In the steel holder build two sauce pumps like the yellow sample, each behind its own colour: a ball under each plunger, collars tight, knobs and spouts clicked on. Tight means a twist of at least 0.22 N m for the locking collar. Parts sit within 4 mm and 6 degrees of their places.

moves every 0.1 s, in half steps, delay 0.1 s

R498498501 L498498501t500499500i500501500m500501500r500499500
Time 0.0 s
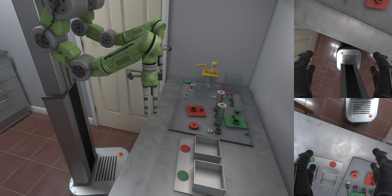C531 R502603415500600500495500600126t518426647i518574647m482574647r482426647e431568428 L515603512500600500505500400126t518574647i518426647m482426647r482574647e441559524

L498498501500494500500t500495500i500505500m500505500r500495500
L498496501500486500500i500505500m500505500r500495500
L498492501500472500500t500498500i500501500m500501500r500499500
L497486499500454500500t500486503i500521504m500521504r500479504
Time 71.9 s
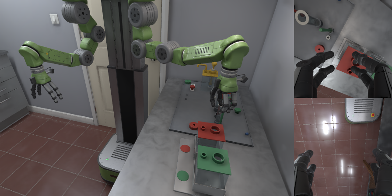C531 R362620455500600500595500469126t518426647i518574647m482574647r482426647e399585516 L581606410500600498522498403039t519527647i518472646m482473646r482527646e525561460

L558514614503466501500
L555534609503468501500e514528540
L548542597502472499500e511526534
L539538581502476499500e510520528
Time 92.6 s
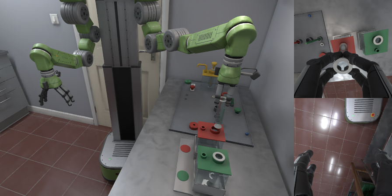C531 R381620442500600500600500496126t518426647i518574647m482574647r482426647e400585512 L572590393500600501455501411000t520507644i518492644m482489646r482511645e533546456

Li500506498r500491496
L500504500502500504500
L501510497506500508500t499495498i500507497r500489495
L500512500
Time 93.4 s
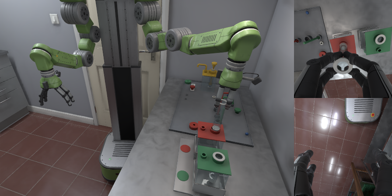C531 R382620442500600500600500496126t518426647i518574647m482574647r482426647e400585512 L573593392496600503454501411000t519507645i518492644m482489645r482511645e535545455

L497508503
L498506501
hold
hold
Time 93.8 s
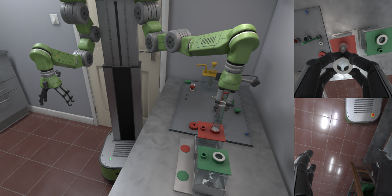C531 R381620442500600500600500496126t518426647i518574647m482574647r482426647e400585512 L573595392496600503454501411000t519507645i518492644m482489645r482511645e535547455

hold
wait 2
L497502503
L497512503
L499524503
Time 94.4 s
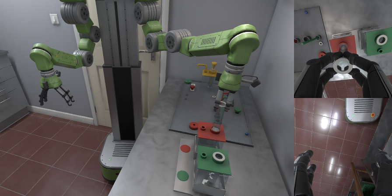C531 R381620442500600500600500496126t518426647i518574647m482574647r482426647e400585512 L573596392496600503454501411000t519507645i518492644m482489645r482511645e535547455

L499534503
L499538503
L497542503
L497542503
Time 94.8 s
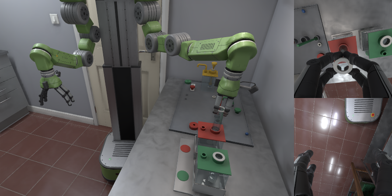C531 R381620442500600500600500496126t518426647i518574647m482574647r482426647e400585512 L573602392496600503454501411000t519507645i518492644m482489645r482511645e535551455

L497544503
L498540501
L498540501
L498540501
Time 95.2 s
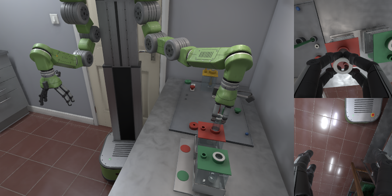C531 R381620442500600500600500496126t518426647i518574647m482574647r482426647e400585512 L573612392496600504454501411000t519507645i518492644m482489645r482511645e535557455

L497538503
L497528503
L499516503
L499508503
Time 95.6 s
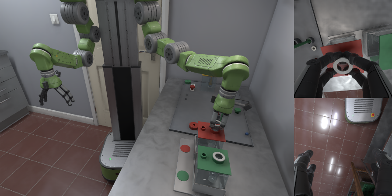C531 R381620442500600500600500496126t518426647i518574647m482574647r482426647e400585512 L573620392496600503454501411000t519507645i518492644m482489645r482511645e534561456

hold
hold
hold
Lt499497498i500505498m500509496r500491496
Lt499506501i500495501m500499499r500501500
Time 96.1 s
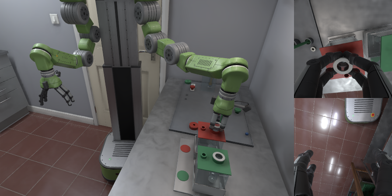C531 R381620442500600500600500496126t518426647i518574647m482574647r482426647e400585512 L573621392496600503454501411000t519507645i518492644m482489645r482511645e534562456

Lt499516502i500484502m500488501r500513501
Lt499519502i500481503m500484501r500516501
L497498503t500517501i500484502m500485501r500516501
Lt500507501i500492501m500492501r500508501
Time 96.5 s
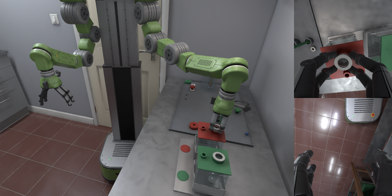C531 R381620442500600500600500496126t518426647i518574647m482574647r482426647e400585512 L573621392496600503454501411026t518521646i518480646m482479646r482521646e534562456

Lt500501500i500497500m500498500r500502500
hold
L499492503
L499484503
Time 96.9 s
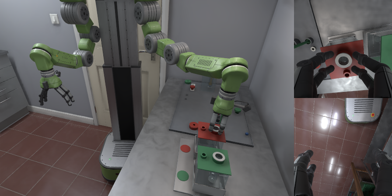C531 R381620442500600500600500496126t518426647i518574647m482574647r482426647e400585512 L573621392496600503454501411040t519528647i518472647m482473646r482528646e534562456

L498478501
L496478502
L497480503
hold
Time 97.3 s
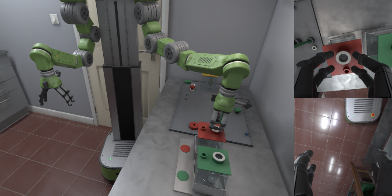C531 R381620442500600500600500496126t518426647i518574647m482574647r482426647e400585512 L573617392496600503454501411040t519528647i518472646m482473646r482528646e534560456

hold
hold
hold
L510496507499498498500t500497500i500503500m500502500r500498500
L522494514498496495500t500495500i500505500m500505500r500496500
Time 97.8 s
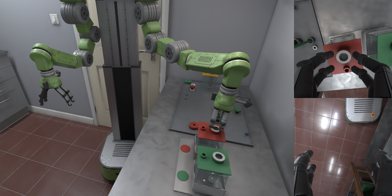C531 R381620442500600500600500496126t518426647i518574647m482574647r482426647e400585512 L573616392496600503454501411040t519528647i518472646m482473646r482528646e534560456

L545492528495494489500t500495500r500496500
L566492540493494484500t500499500i500501500m500501500r500499500
L591492551490490478500t500496499i500507499m500506499r500493499
L602496557489488476500t500499500i500502500m500501500r500498500
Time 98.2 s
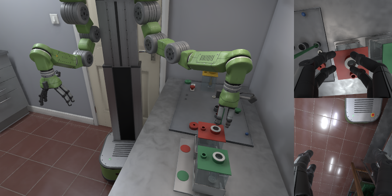C531 R381620442500600500600500496126t518426647i518574647m482574647r482426647e400585512 L582615397503600500458501409030t519523646i518476646m482477646r482524646e536562460

L606508560489488474500t500496499i500506499m500506499r500495499
L606522560490488472500t500501501i500499501m500499501r500501501
L602540557491488471500
L599550554491488471500
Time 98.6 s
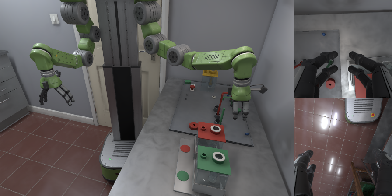C531 R381620442500600500600500496126t518426647i518574647m482574647r482426647e400585512 L604617408520598493466500406023t519520646i518481646m482481646r482520646e540568468

L594562554491488471500
L588566550491488471500i500499500
L568572540492490473500
L547570527494490476500
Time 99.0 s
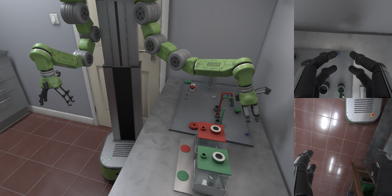C531 R381620442500600500600500496126t518426647i518574647m482574647r482426647e400585512 L626629418539592490474501403027t519522647i518479647m482479647r482522647e542577475

L524556515496492482500
L507536506496496486500
L498518501
L496506500
